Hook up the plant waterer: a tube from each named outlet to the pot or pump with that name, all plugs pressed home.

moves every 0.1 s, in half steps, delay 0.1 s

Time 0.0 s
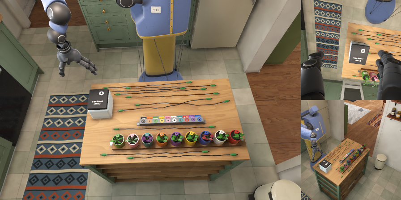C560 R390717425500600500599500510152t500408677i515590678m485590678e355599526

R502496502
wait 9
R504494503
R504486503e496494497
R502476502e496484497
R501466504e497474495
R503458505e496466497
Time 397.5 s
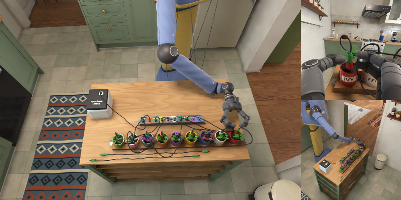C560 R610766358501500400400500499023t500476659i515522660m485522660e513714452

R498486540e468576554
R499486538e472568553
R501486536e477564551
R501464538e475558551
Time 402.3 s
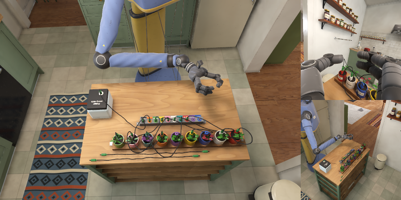C560 R573722391561491421421482441030t500471659i515524660m485524660e408727461

R441512459485466518500t500502500i500498500m500498500e388382476
R436512453485466518500t500503499i500496499m500496499e399386484
R425514443487462520500t500498501i500500501m500500501e407382487
R411514433490458525500t500504499i500497499m500497499e410374491
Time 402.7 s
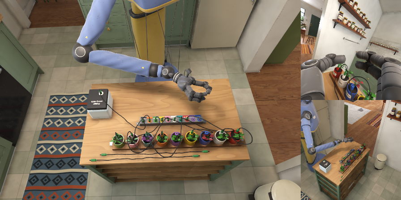C560 R561725383578491439440465428024t500475658i515522659m485522659e387703457

R398512425496460528500t500500501i500500501m500500501e422378495
R393510426502462529500t500506498i500495499m500495499
R391508428506466529500t500500501i500501501m500501501
R388506432510470530500
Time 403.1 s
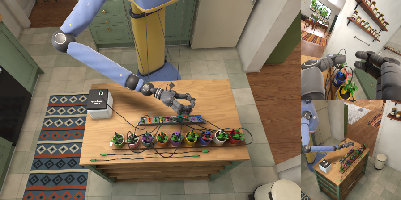C560 R539729367593507463470455416019t500478657i515519659m485520659e373681457

R388504436512476528500m500503501
R388500436514480526500i500502500e492444489
R389500442515484524500e498450488
R387500444515488524500
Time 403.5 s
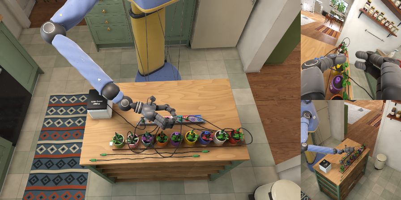C560 R515731353594527481493460409022t500477659i515522660m485522660e369668456

R386500450515492522500
R386498451515496522500
R387498456515498522500
R387498458513502522500
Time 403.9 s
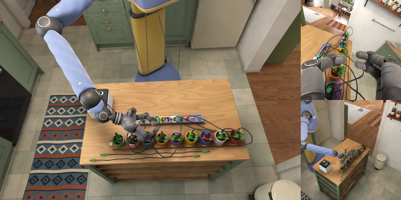C560 R489733342590543490503470405023t500477659i515522660m485522660e370661454

R387498460513504522500e522468475
R384498463513506522500
R380496463511508524500
R381498467510510528500
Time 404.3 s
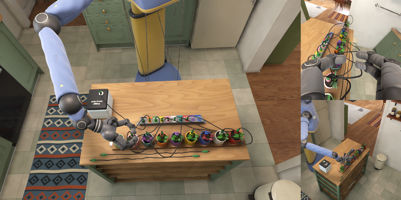C560 R463733333582557491503481402023t500477659i515522660m485522660e372655451

R385500472508510529500
R384500476507510533500
R384502479507510537500e546464460
R384502479506510543500
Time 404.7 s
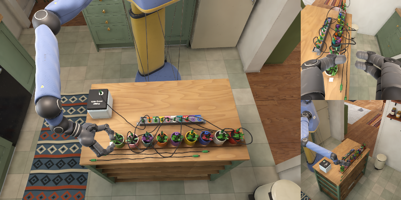C560 R437735326568573490499487401023t500477659i515522660m485522660e376648447

R387508482507510551500
R387518488509506562500
R408536493513502568500
R442558496514498571500
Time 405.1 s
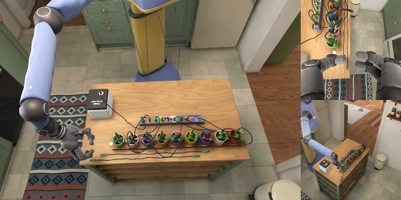C560 R410739322536593492496493400023t500477659i515522660m485522660e389642438

R470580498513496562500e642518427
R488602500509496540500e619542446
R498616502501498518500e586570466
R497624506
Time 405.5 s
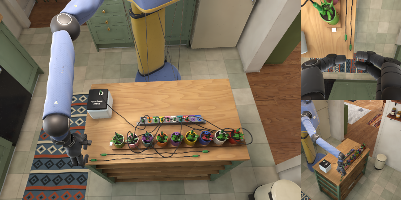C560 R403760322502600501499501400023t500477659i515522660m485522660e407648429

R499618508
R501602508
R505578507
R505552507
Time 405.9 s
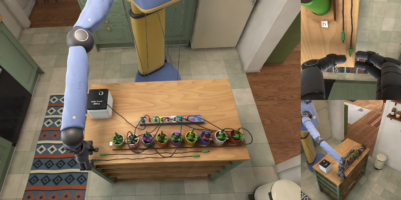C560 R403784321501600501499501400023t500477659i515522660m485522660e420664426

R503528508
R502508512
hold
hold
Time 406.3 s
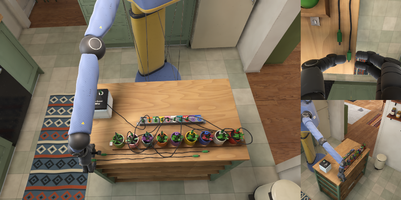C560 R403790321501600500500500400023t500477659i515522660m485522660e425669426

hold
R508508517
R509520521500498502500
R507524519e534538501
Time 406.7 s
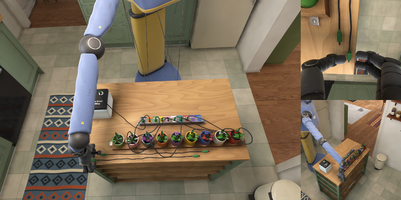C560 R404792321500600500500500400023t500477659i515522660m485522660e425671426

R502522516e541540498
R504514515e531530498
R502502512e516518500
R502496514e516516500
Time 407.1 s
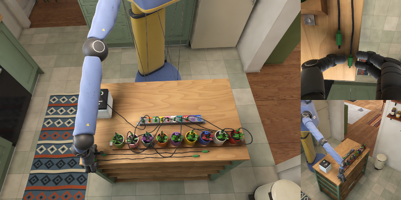C560 R404798321500600500501500400023t500477659i515522660m485522660e427673426

Re518518499
Re518518499
Rt500505500i500496500m500496500
Rt500506500i500495500m500495500
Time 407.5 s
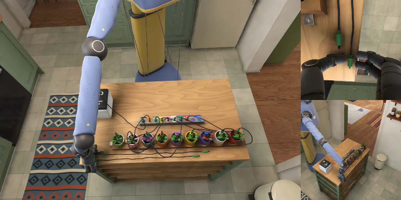C560 R404798322500600500501500400022t500477659i515522660m485522660e427673426

Rm500495500
Rt500504500i500495500m500495500
Ri500495500m500495500
Rt500503500i500495500m500495500
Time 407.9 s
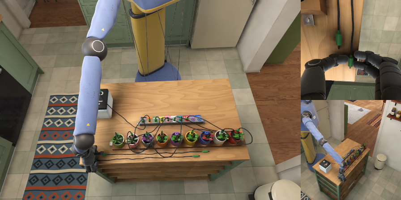C560 R404798322500600500501500400011t500483659i515516660m485516660e427673426

Rt500498500i500495500m500500499
Ri500495500
Ri500495500m500501499
Ri500495500
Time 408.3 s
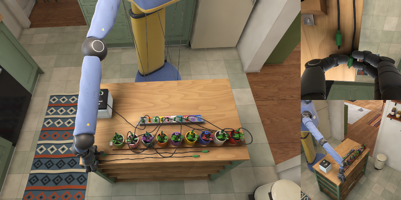C560 R404798322500600500501500400009t500481659i515510660m485515660e427673426

Ri500495500
Rt500506497i500497498m500497499
Rt500514493i500492495m500491496
Rt500519489i500488491m500486493
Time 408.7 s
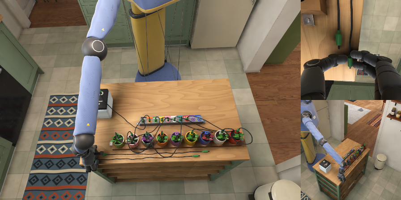C560 R404798322500600500501500400006t500482658i515508660m485515659e427673426

Rt500517490i500487491m500486493
R502496514
R502500514t500516490i500486492e523522497
Rt500517490i500486492m500486493e524524499
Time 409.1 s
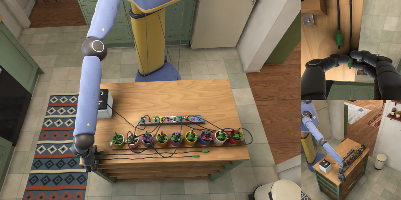C560 R404798322500600500501500400003t500485658i515508659m485513659e427673426

hold
Rt500518489i500485491m500485492
hold
Ri500484491
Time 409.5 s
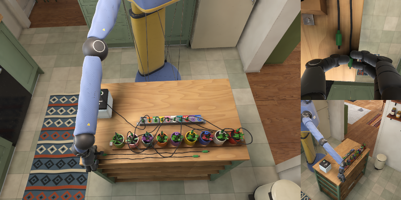C560 R404798322500600500501500400002t500485658i515508659m485513659e427674426

R502488514
R502464514t500519487i500484490m500484491e506500499
R500434514t500520487i500483490m500483491e493484495
R504406517e457454502
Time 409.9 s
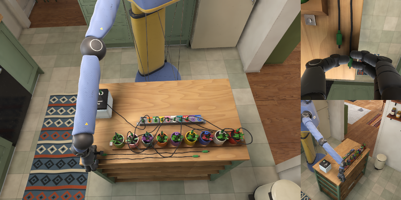C560 R404793321500600500501500400002t500485658i515508660m485513659e423669426

R501384518t500521486i500482489e441434506
R499374518500500498500t500522485i500481488m500482490e462434501
R500382512498502488500e465448505
R501408508493504467500t500523484m500481489e447472521
